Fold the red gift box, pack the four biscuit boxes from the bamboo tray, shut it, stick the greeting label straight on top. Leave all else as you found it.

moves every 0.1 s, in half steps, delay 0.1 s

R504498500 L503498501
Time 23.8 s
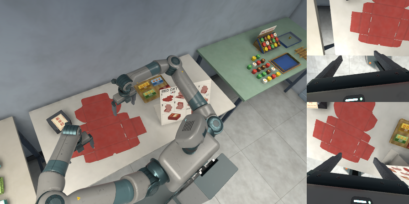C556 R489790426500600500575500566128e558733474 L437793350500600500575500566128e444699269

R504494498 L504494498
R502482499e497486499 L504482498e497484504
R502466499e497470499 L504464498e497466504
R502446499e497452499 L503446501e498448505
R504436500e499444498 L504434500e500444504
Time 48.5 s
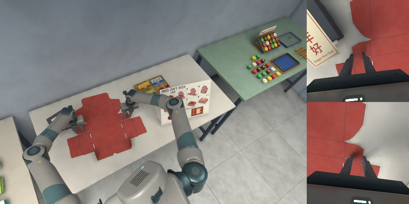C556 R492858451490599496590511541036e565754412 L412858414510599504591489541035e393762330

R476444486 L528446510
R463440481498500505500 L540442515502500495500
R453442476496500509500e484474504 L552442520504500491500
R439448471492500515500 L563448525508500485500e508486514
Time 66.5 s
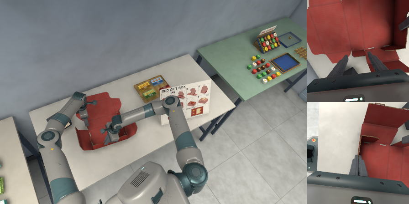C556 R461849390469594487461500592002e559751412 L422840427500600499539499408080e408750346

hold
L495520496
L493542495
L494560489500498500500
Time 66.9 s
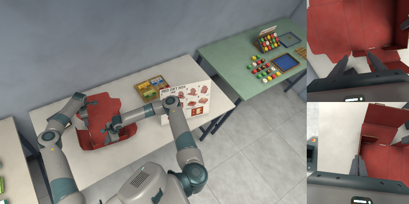C556 R461849390469594487461500592002e559751412 L422841427500600500539500408080e408751346

L501558486
L506538481
L508516477
L510494476e483492489
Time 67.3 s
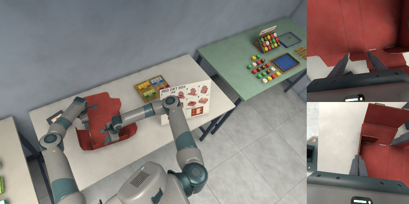C556 R461849390469594487461500592002e559751412 L422850425500600500539500408080e409757345

L511482474e478484489
L513474470e475482486
L516472462e468478483
L520470453e466482480
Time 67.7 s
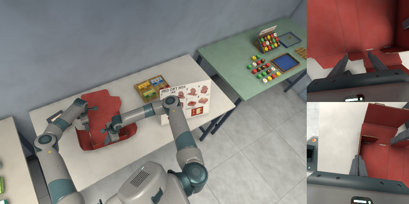C556 R461849390469594486460500592003e559751412 L423847422499600501540502408081e404754342

L522472445e465484478
L526476438e467486477
L528486435
L527494436
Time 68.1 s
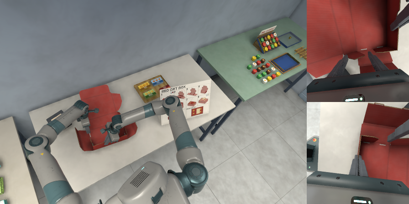C556 R461849390469594486460500591003e559751412 L426842415499600503540503408081e397750338

L528500437
L528506442
L527512445
L524516451
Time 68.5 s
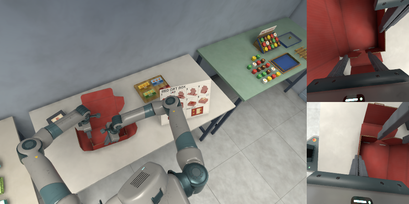C556 R461849390469594486460500591003e559751412 L431841405499600503540503408080e391748333

L519518460
L513516473
L509516486
L508512493
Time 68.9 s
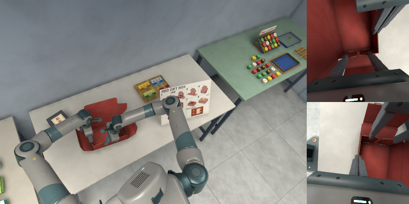C556 R461849390469594486460500591003e559751412 L434843400499600502540502408080e389749331

L509512495
hold
hold
hold
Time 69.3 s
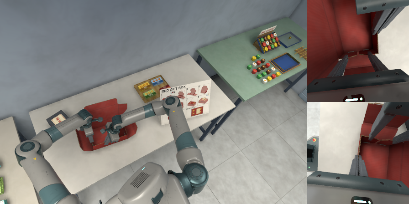C556 R461849390469594486460500591003e559751412 L434843400499600501540502408080e390749331

hold
R499510503500504500540 L505512493497500499487
R499506503500506500540
R502478499498518496540 L503510496
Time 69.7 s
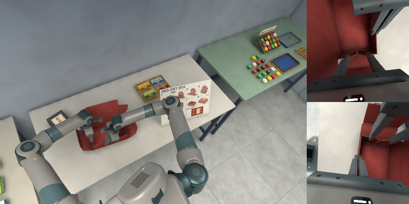C556 R461850390469594486461501592036e559752411 L435843399499600501540501408066e390750331

R503436501499532494518
R507410505497542490500e506440511
R515410510497546490500e503436510
R533426523496546488500 Le505502504
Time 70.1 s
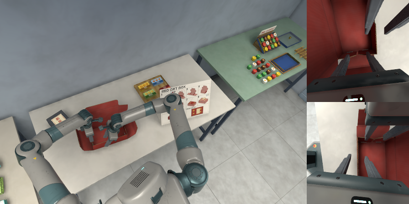C556 R462840391470595491477503597054e559746413 L435843399499600501540501408067e390750331

R550444534496546488500
R569460547494546489500
R579470553494546489500
R583474557494546489500
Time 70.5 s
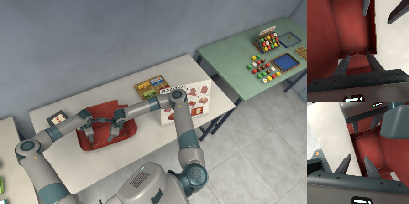C556 R470830397474597496505505600054e565737414 L435843399499600501540501408066e390749332

R584476559496546488500
R583476557496546488500e559474500
R585476556496546488500e558472498
R585476556495546487500e555472497
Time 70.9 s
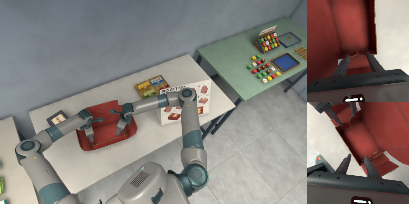C556 R484826407480598500532507594054e577734415 L435843399499600501540501408067e390749332

R584478559495546487500e556480495
R581482561496546488500e549484494
R578486565496546488500e545490494
R577494567496546488500e536494494
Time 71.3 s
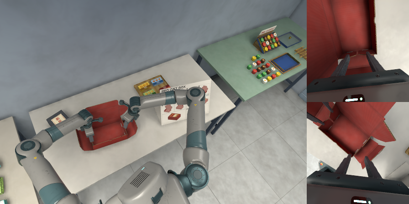C556 R498823418486599502557506582054e587729414 L435843399499600501540501408066e390749332

R575496571496546488500e531494495
R573500572496546488500e527494495
R573502572496546488500
R571508573496546488500
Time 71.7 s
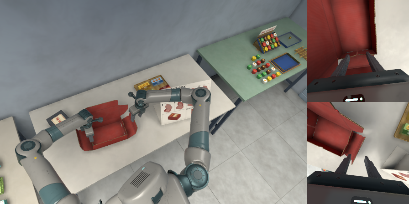C556 R511822430493600502577504563054e594728413 L435843399499600500540501408067e390749332

R569520569496544488500
R551556552498534492500
R532594530499520494500e481550503
R511624512501510497500e472566504
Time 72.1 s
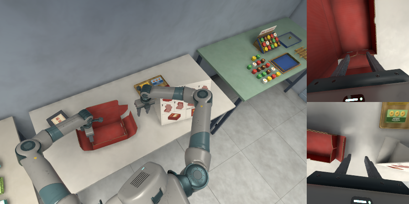C556 R522830442500600500591501542054e596732412 L435843399499600500540501408067e390749332

R496626500e459568504
R464590483
R431538469
R413480461
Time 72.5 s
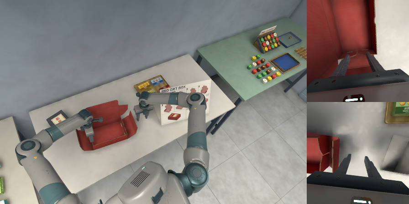C556 R519847441500600500592500540054e591740413 L435843399499600500540501408067e390749332

R412446459
R412434459e439470508
R409444458e429474507
R409464458e420484504
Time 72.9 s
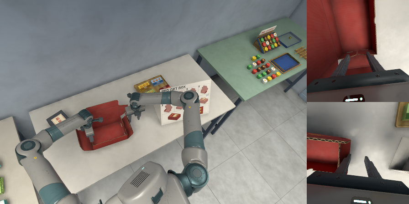C556 R505839434500600501592500540054e582739414 L435843399499600500540501408066e390749332

R413482461
R431508469
R448528476
R463540481
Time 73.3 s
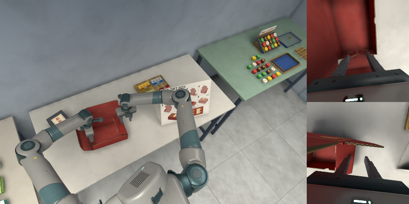C556 R491837428501600501592499540054e569737415 L435843399500600500540501408066e390749332

R469538485
R469532485
R472526486
R478530489
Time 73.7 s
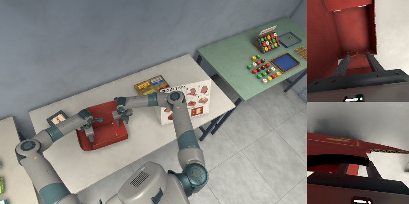C556 R485843426500600500592500540054e563741414 L435843399499600500540501408066e390749332

R490536494
R504542500e488526495
R511540503e495520496
R512528505
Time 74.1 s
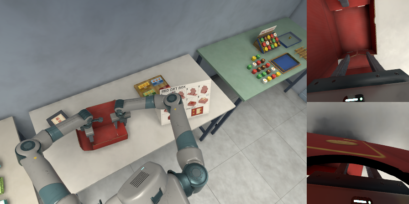C556 R483849425500600500591500540054e560745413 L435843399500600500540501408066e390749332

R507516501
hold
hold
hold
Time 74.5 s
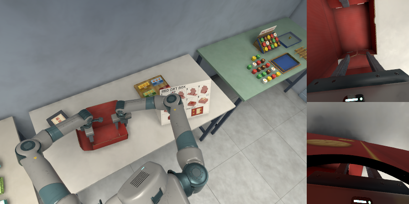C556 R484852425500600500591500540054e560747413 L435843399500600500540501408066e390749332

R508504502500500500460
R514510506500500500460
R520516507500500500460
R516518505500500500490 L500510496
R510518501500500500487
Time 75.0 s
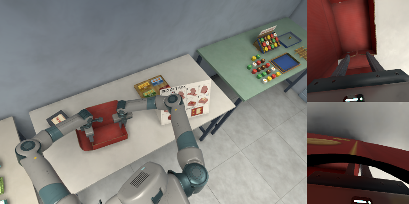C556 R487853426500600500592500540013e562747413 L435843399499600500540501408066e390749332

R508514502 L500506496502498499500
L505484493508490493500
L510460490516480487500
L524446489523472483500
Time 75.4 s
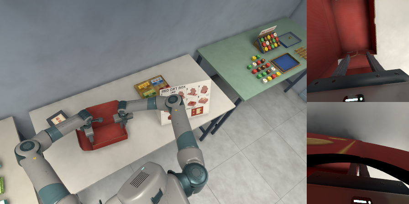C556 R487854426500600500591500541008e562748413 L435843399500600502541501409066e389749331

L534444491526468481500
L553458492526466481500
L564472493525466480500
L576480493525466480500
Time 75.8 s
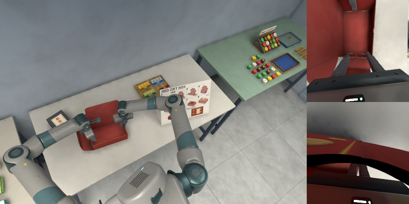C556 R487854427500600500591500541008e562748413 L440834397509598517557509418067e381748322

L579486491524468480500
L582486492525468480500
L579490491525468480500
L579490494525468480500e511556492
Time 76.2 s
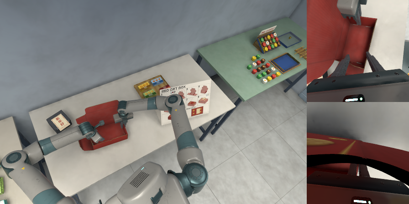C556 R487854427500600500591500541008e562748413 L453831396514593533573513433067e380753319

L576492498525468480500e518562495
R504506498500500500500 L575494508526468481500
L570500517526466481500
L565508531526466481500
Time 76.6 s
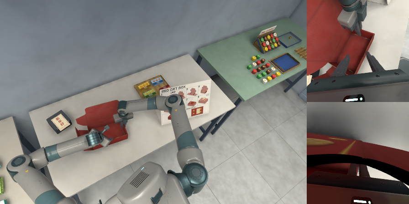C556 R488854427500600500591500541008e563748413 L467830397517584552587512452067e385767318

L560512540525466480500
R502506499 L556516549526466481500
L555518552528466480500
L554520553528468480500e576592502
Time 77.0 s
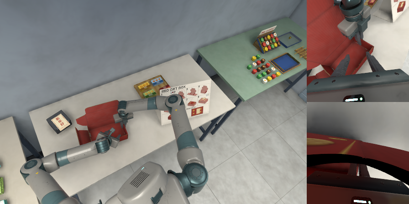C556 R488854427500600500591500541008e562748413 L476832403514575565595508470067e392779319

L550520550526470481500e575582500
L535512536518478488500
L518506517
hold
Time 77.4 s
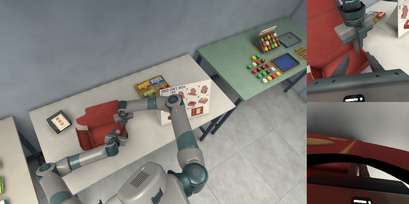C556 R488854427500600500591500541008e562748413 L485835411509563577599501488067e404793319

hold
hold
hold
hold
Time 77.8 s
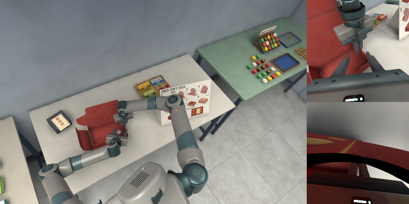C556 R488854427500600501591500541008e562748413 L485835412508562578599500490067e405795319

L500500500
hold
L500500500
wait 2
R501506497500500500509 L502514499
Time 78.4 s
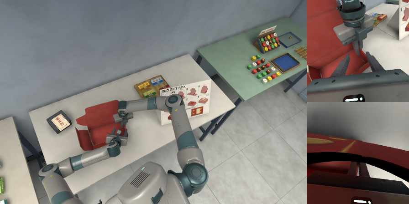C556 R488854427500600501591500541008e562748413 L485836412508562578599500490067e405795319

L502530499
R501508497500500500509 L501540502
R501510497 L499538503
R501514497 L497538504
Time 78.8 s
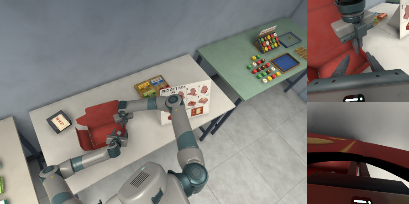C556 R488854427500600501591500541009e563748413 L485839412508561579599500490066e406796318

R501516497 L497542504
R501516497 L497544504
R501516497499500498509 L496542505
R501518497
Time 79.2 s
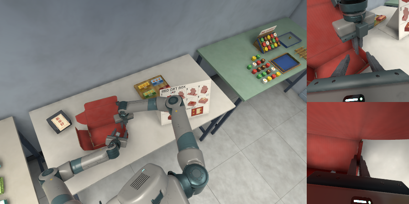C556 R488855427499600501591501541010e563749412 L485840412511559580599497489066e406798315

R499516498499500498509
R500516500
R500514500
hold
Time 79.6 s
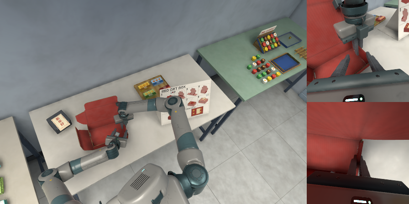C556 R488857427500600500591500541010e562750412 L485840412512559580599495488066e405798315

hold
hold
hold
hold
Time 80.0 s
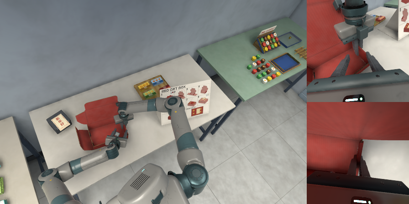C556 R488858427499600500591500541010e562751412 L485840412512559580599495488066e405798315

hold
hold
hold
hold
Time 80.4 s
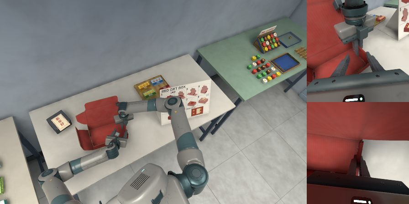C556 R488858427500600500591500541010e562751412 L485840412512559580599495488066e405798315

hold
hold
hold
R500502500500500500490 L486498487491494512488e499482519
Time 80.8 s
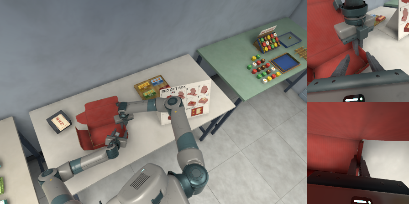C556 R488858427500600500591500541010e562751412 L485840412512559580599495488066e405798315

L472466470485492510500
L450448441475488509500
L425440420468484504500
L413444411463482499500e435440490
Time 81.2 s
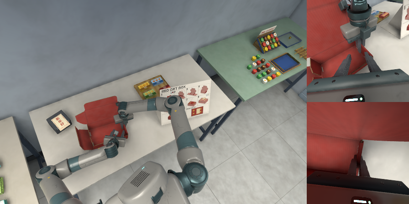C556 R488858427499600500591500541009e562750412 L480835407507566575600497493054e402795316

L400454415462480498500e431434482
L386464436462480498500e430430479
L375472458461480496500e432428475
L367478476461480496500
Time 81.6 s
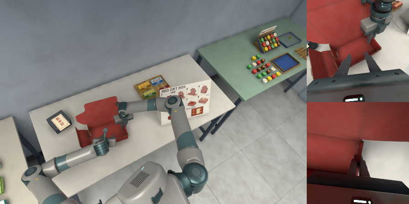C556 R488858427500600500591500541009e562750412 L463828394501580559600495505054e391785313

L364478485461480496500
L365480486461480496500
L367478485463480495500
L369480484463480495500
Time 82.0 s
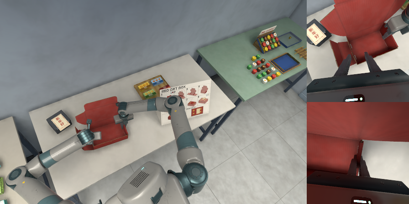C556 R488858427500600500591500541009e562750412 L440825391498592540598494518054e381773308

L369480484463480495500e469446485
L370486486463480495500e476450493
L370496486463480495500
L373510487463480495500
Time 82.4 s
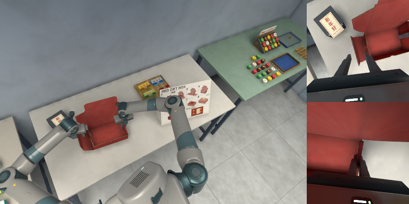C556 R488858427500600500591500541009e562750412 L418822389498598519595496531054e375764304

L381526487466482496500
L415562489476488497500
L452596494487492500500
L484622495
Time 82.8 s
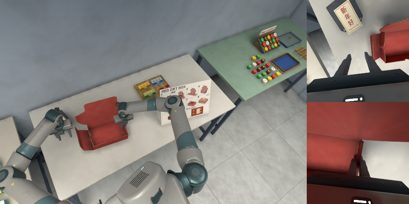C556 R488858427500600500591500541009e562750412 L399828387501600501592499540054e374761305

L505624502
L537588514e533542523
L571538530e537524544
L589480538e535500556
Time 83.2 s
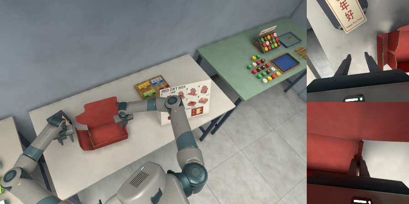C556 R488858427500600500591500541009e562750412 L401847388500600499591500541054e378770306

R502502499 L591446537
L589436538
L593444538
L593462538
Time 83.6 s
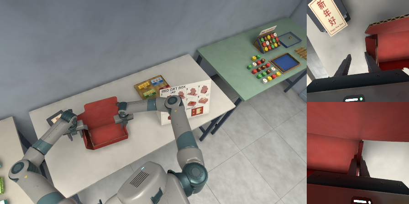C556 R488858427500600500591500541009e562750412 L418839396499600500591501541054e385769317

L587480535
L570508528
L552528520
L538540516
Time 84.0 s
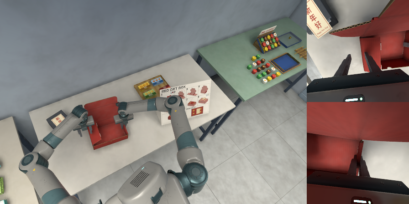C556 R488858427500600500591500541009e562750412 L429837401499600499591501541054e391769324

L533540511
L533534511
L531528511
L522530506
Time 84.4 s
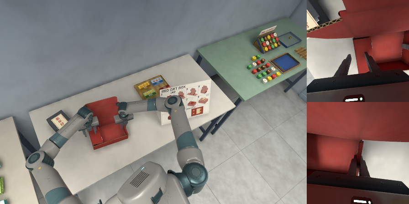C556 R488858427500600500591500541009e562750412 L435843403500600500591501541054e396773327

L510538501e515512508
L498544496
L490542494
L490528494
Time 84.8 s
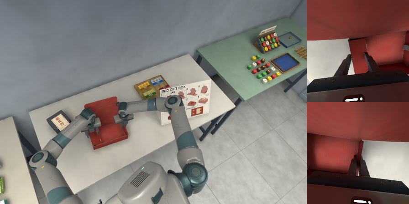C556 R488858427500600500591500541009e562750412 L437849404499600500591501541054e398775329

L493514495
hold
hold
hold
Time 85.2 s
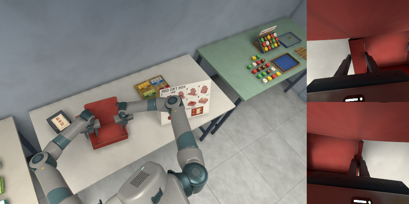C556 R488858427500600500591500541009e562750412 L436852404500600500591500541055e398776328

R501502497499502498531 L493504495500500500460
L487510493500500500460
L481516490500500500460
R499498498500500500500 L484518491500500500478
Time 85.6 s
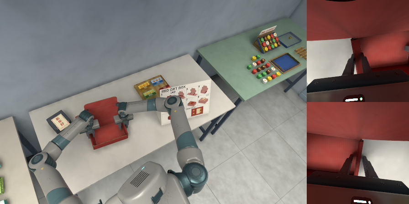C556 R488858427500600500592500540040e562751412 L434853403500600500591501541011e397777326

hold
R500490500503498501500 L492514493
R497452504513496507500
R493408504525494514500e542430514
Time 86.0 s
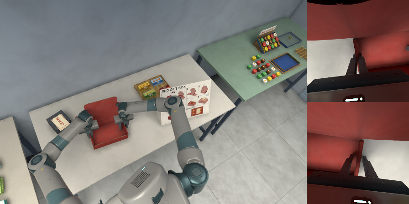C556 R488858427500600501591500541040e562751412 L433853403500600500591500541008e397777326

R487380493536494519500
R480380472539492522500
R467408438538492520500
R455436408536492521500
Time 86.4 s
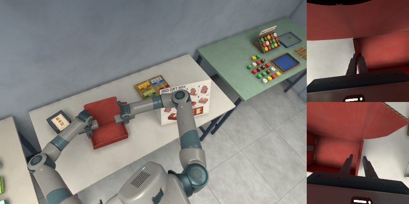C556 R486839425488597520589501545040e569739414 L433853403500600500591500541008e397777326

R445460386536492521500
R442468379536492521500
R430476388538492520500e407542487
R415484401539492522500e384550479
